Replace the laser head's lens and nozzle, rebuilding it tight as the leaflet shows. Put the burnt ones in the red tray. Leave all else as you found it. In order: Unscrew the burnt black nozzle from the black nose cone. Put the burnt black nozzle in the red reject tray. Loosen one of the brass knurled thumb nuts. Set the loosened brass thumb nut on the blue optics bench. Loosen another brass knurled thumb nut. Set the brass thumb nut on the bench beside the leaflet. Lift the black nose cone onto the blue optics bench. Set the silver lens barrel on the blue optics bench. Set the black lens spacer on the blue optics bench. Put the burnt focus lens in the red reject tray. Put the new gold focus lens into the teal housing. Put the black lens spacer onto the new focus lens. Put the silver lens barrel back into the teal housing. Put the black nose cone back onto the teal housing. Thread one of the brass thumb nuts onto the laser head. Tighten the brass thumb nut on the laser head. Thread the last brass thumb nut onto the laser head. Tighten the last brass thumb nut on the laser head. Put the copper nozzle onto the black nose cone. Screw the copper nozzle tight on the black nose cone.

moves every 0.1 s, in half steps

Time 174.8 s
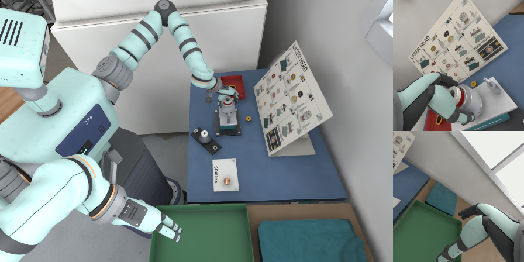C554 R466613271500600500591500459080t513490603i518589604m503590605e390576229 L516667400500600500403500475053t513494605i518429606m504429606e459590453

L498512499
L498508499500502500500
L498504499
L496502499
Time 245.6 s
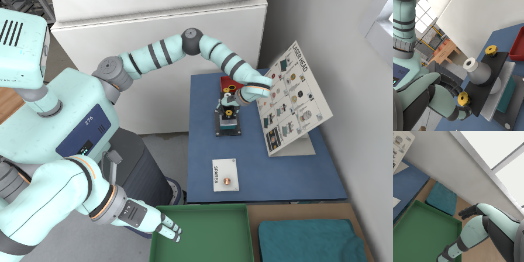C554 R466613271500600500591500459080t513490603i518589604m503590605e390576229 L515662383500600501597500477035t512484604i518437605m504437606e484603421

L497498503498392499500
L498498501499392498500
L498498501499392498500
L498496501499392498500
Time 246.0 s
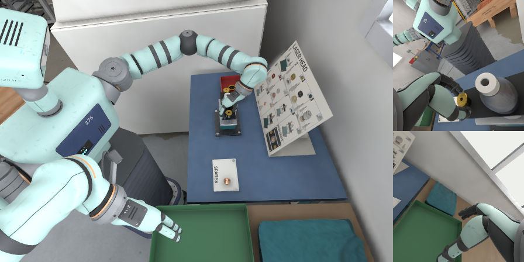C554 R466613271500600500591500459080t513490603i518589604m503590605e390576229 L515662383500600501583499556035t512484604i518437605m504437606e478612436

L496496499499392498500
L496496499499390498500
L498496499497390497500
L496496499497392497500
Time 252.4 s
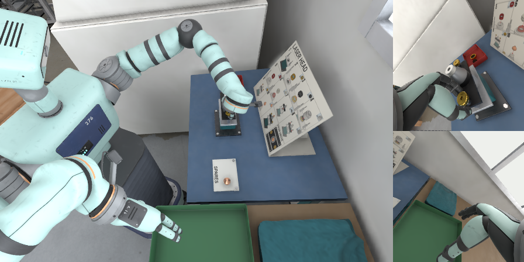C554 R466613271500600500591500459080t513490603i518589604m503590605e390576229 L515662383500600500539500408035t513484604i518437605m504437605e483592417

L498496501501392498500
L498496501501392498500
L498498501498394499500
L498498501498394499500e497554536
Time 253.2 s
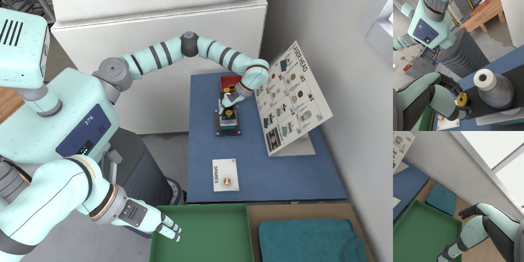C554 R466613271500600500591500459080t513490603i518589604m503590605e390576229 L515662383500600501588499547035t513484604i518437605m504437605e480612432

L498496499499392498500
L498496499499390498500
L496496499497390497500
L496496499497390497500
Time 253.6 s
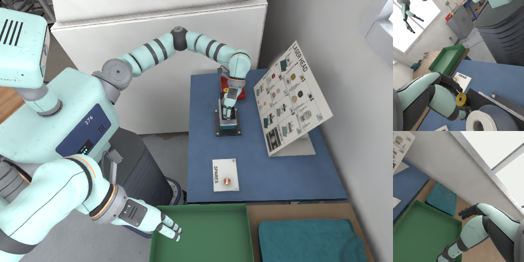C554 R466613271500600500591500459080t513490603i518589604m503590605e390576229 L515662384499600502523499597035t513484604i518437605m504437605e469614449

L496496499499392498500
L497494497499400498500
L495494495497438497500
hold
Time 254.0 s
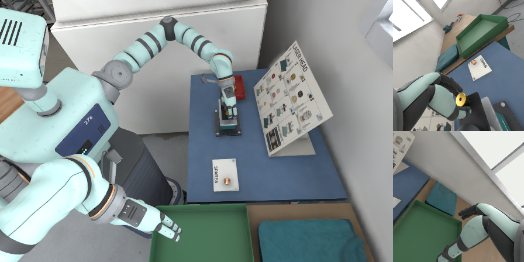C554 R466613271500600500591500459080t513490603i518589604m503590605e390576229 L515662383499600500466499594035t513484604i518437605m504437605e459607458

L499496498499498498500
hold
hold
L496496501501502498500t500497500i500503500m500503500
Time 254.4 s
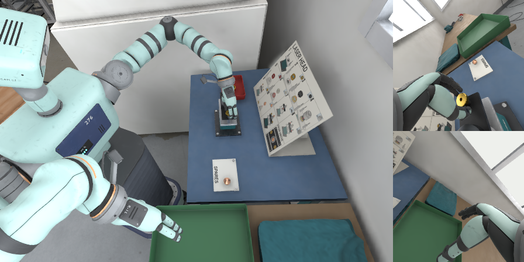C554 R466613271500600500591500459080t513490603i518589604m503590605e390576229 L515662383500600500466500594034t513484604i518437605m504437605e459607458

Lt500495500i500505500m500505500
Lm500505500
L498498499500502500500t500496500i500505500m500505500
L498498499500504500500t500496500i500505500m500505500
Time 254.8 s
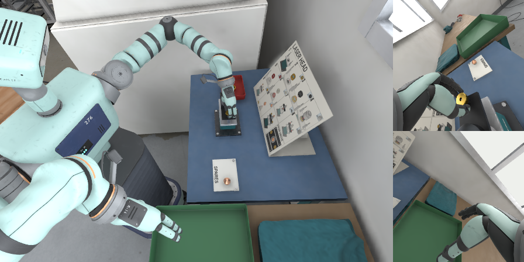C554 R466613271500600500591500459080t513490603i518589604m503590605e390576229 L515662383500600500467500594025t513480605i518443605m504443606e459607458

Lt500501500i500501500m500505500
L498496499500506500500t500493498i500504499m500502499
L498496499500516500500t501484496i499509497m500504498
L498498501501540498500t501477493i499513496m500506497
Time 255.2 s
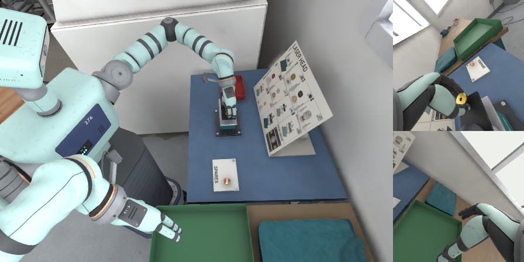C554 R466613271500600500591500459080t513490603i518589604m503590605e390576229 L515662384500600500477500597022t514478604i518444605m504444605e460608457

L498498501500564500500t501479493
L498496499502582501500t500479493i500514496m500508497
L499496498502596501500
L499498498502602501500
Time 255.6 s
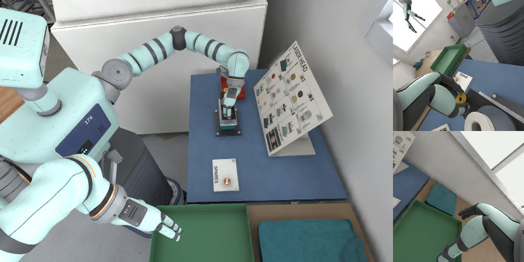C554 R466613271500600500591500459080t513490603i518589604m503590605e390576229 L515662384500600500540500592020t514477604i519444605m503444605e468614450

L499496498500602500500
L497496497502602501500
L497498497502602501500
L497496497502602501500
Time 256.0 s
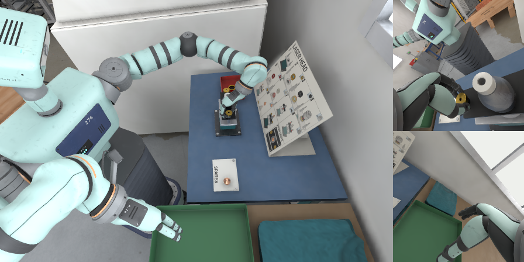C554 R466613271500600500591500459080t513490603i518589604m503590605e390576229 L515662384500600499593500537020t514477604i519445605m503445605e479613434

L497496497502602499500
L497496497502600499500
L497496497502602499500
L495496497502602499500
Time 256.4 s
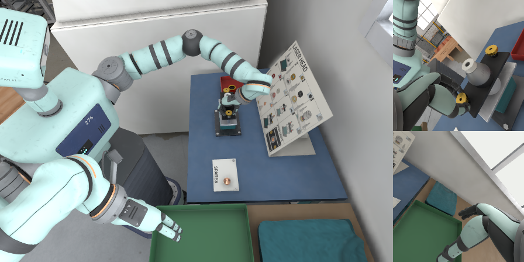C554 R466613271500600500591500459080t513490603i518589604m503590605e390576229 L515662384501600499593499463020t515478604i519445605m503445605e484604422

L495496497504602499500
L497496497504602501500
L496496499502602501500t498479493
L494496498500602500500
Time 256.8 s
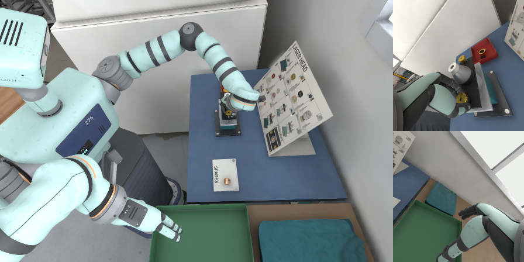C554 R466613271500600500591500459080t513490603i518589604m503590605e390576229 L516662384500600500541500409020t515477604i519445605m503445605e484595417

L494496498500602500500
L494496498502602499500
L494496498502602499500
L496496499500602500500
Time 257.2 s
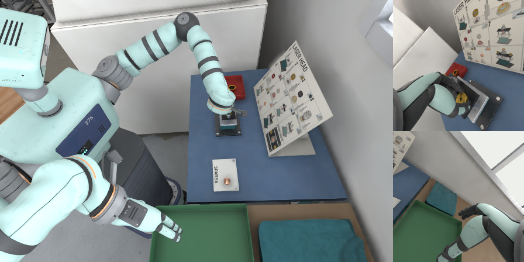C554 R466613271500600500591500459080t513490603i518589604m503590605e390576229 L516662383501600501466501406020t515477604i519444605m503445605e480589422

L496496501499602502500
L496496501500602500500
L496496501500602500500t497480493
L496496501500592500500
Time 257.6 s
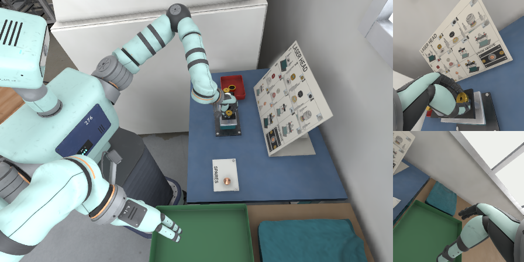C554 R466613271500600500591500459080t513490603i518589604m503590605e390576229 L515662383500600501411500455020t515477604i518444605m503445605e473588436

L496496501500578500500
L496496499498566499500
L496496499498556499500t494480493i499515495m501506498
L496496499500546500500
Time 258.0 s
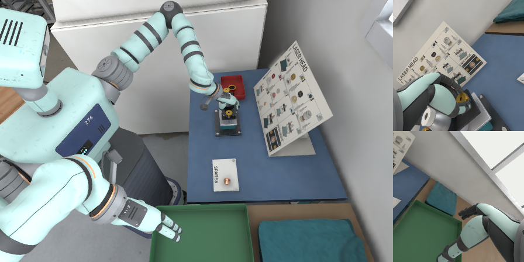C554 R466613271500600500591500459080t513490603i518589604m503590605e390576229 L515662383500600501400500499019t517476604i518444606m503445605e466589447

L496496499500536500500
L496496499498520499500
hold
Lt492481493m502508497
hold
Lt494486496i499511497m501506498
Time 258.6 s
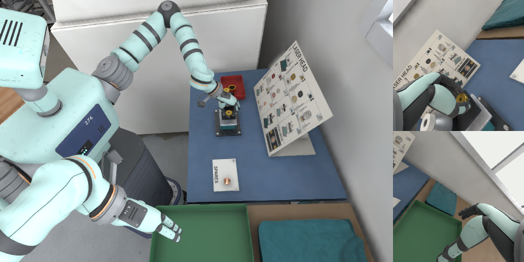C554 R466613271500600500591500459080t513490603i518589604m503590605e390576229 L515662383501600501401500511019t517476604i518445605m504444605e463590449

Lt497495499i500504499m500502499
Lt500501500i500499500m499500500
Lt500501500i500499500m499499500
L496496501500500500500t499502500i500498500m500498500
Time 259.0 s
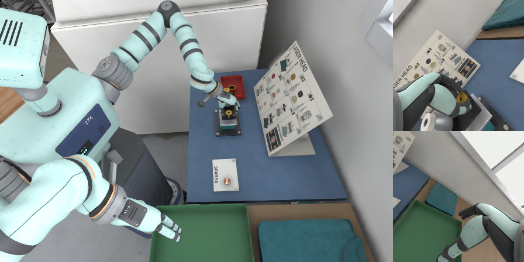C554 R466613271500600500591500459080t513490603i518589604m503590605e390576229 L515662383501600501401500511023t518478604i518442606m503443606e463590450

Lt499502500i500498500m500498500
L498492499500498500500t499506500i500495500m500494500
L498474499500496500500t498511500i499489499m500490499
L497460495500490500500t497513500i499487499m500487499
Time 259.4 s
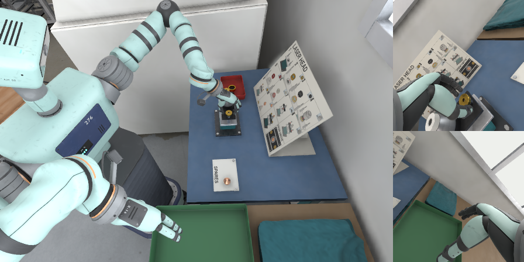C554 R466613271500600500591500459080t513490603i518589604m503590605e390576229 L515658383500600500400500509039t516486605i518434605m503435605e463589450

L495466480500476500500t497510500
L492482461500460500500i500496500
L490512435500442500500
L489538415500430500500t499501500
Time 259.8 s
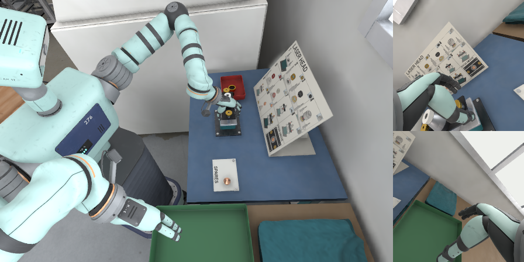C554 R466613271500600500591500459080t513490603i518589604m503590605e390576229 L514658373500600500404500473053t514493605i518428605m503428605e471587438

L489550406501426498500
L488554404501424498500
L486552405501424498500
L483552407501424498500
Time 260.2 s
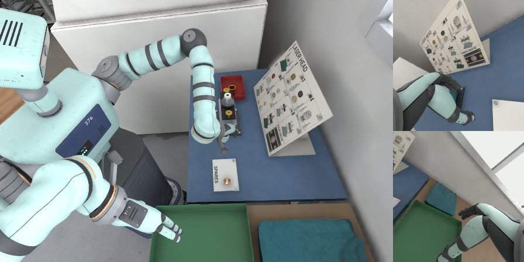C554 R466613271500600500591500459080t513490603i518589604m503590605e390576229 L512671352500600501435501424054t513494605i518428605m503427605e486594404

L483554407501424498500
L485554407498426499500
L488550412498432499500
L489544423499438498500
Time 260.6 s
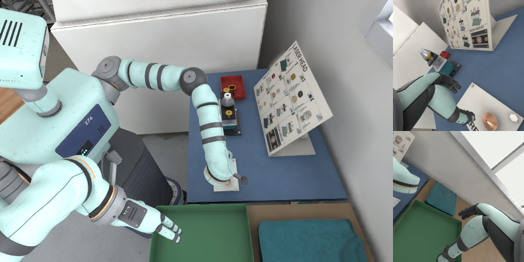C554 R466613271500600500591500459080t513490603i518589604m503590605e390576229 L509683332500600501485501401054t513494605i518428605m503427605e484608375

L492532444499454498500
L495518465498470499500
L496510482498484499500
L498504491499492498500
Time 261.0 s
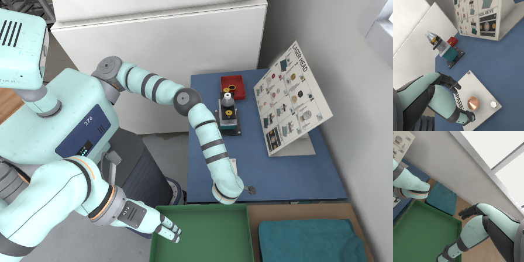C554 R466613271500600500591500459080t513490603i518589604m503590605e390576229 L508687324500600501506501400054t513494605i518428605m503427605e479617362

L501500498499496498500
L499500502
L499498502
hold
hold
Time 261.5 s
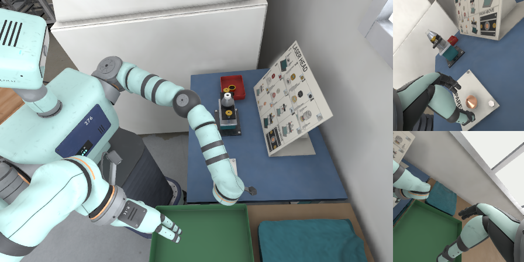C554 R466613271500600500591500459080t513490603i518589604m503590605e390576229 L508688323500600501507501400054t513494605i518428605m503427605e478618361

hold
hold
L499498504
L498498506
L498498506
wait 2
